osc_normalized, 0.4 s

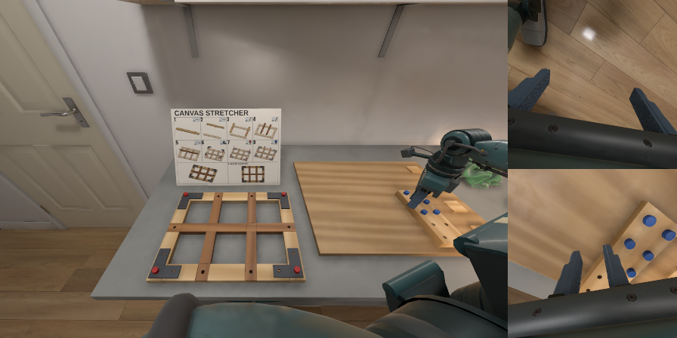R 280 -620 920, 0 0 -100, 42 -91 0, 30. L 21 369 402, 1 -1 -100, -1 100 -1, 110. Base. Head -20 39. Camera 110 -29 1343, 73 -27 -63, -34 -94 0

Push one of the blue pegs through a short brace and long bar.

[-0.145, -0.225, -0.018, 0.000, 0.000, 0.000, 0.46, 0.000, 0.000, 0.000, 0.000, 0.000, 0.000, -1.00, 0.000, 0.000, 0.000, 0.000, 0.000]
